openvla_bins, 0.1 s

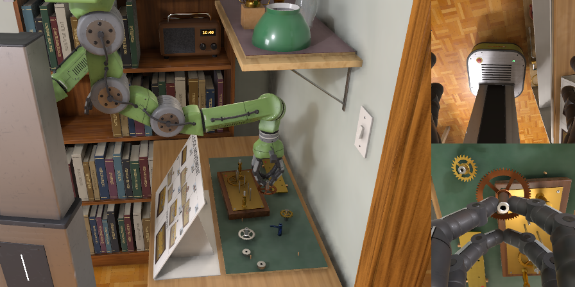R 164 114 1469, 1 87 49, -99 7 -10, 6, tips 19 -10 146, 18 11 146, -18 5 144, -18 -6 144. L -397 -124 1679, 0 87 49, 99 6 -10, 126, tips 18 74 147, 18 -74 147, -18 -74 147, -18 74 147. Base. Camera 983, 0 -87 -50

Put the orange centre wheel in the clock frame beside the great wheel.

122 121 141 128 144 138 0 128 128 128 128 129 128 128 129 128 128 128 128 128 128 128 128 128 128 255 128 128 128 128 128 128 128 128 128 128 128 128 128 128 128
